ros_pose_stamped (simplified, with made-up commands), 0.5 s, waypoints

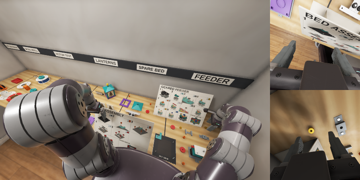R 522 -456 866, -1 0 -100, -97 24 2, 66. L 236 348 1072, 1 1 -100, 21 -98 -1, 94. Base. Camera 22 23 1586, 69 22 -69, 30 -95 0
right_pose: {position: {x: 0.5222, y: -0.4557, z: 0.8663}, orientation: {x: 0.617, y: -0.787, z: -0.006, w: 0.005}}
right_gripper: {position: 0.0663}
left_pose: {position: {x: 0.2365, y: 0.3475, z: 1.0719}, orientation: {x: -0.994, y: -0.107, z: -0.004, w: 0.003}}
left_gripper: {position: 0.0940}
base: {forward: 0.0000, left: 0.0000, turn_left: 0.000}

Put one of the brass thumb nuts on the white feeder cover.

right_pose: {position: {x: 0.5321, y: -0.4607, z: 0.8574}, orientation: {x: 0.613, y: -0.790, z: 0.000, w: 0.002}}
left_pose: {position: {x: 0.2359, y: 0.3476, z: 1.0719}, orientation: {x: -0.994, y: -0.107, z: -0.004, w: 0.004}}
base: {forward: -0.0001, left: 0.0000, turn_left: 0.000}
